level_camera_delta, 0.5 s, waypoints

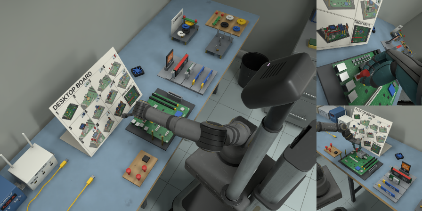R -68 1082 766, -1 100 -1, 11 2 99, 14, tips 11 25 105, 21 51 105, 5 51 105. Base. Camera 1157, 0 79 61, 100 0 0

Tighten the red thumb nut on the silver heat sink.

R499499500501622498486t504513496i499495499m500497499 B500500500
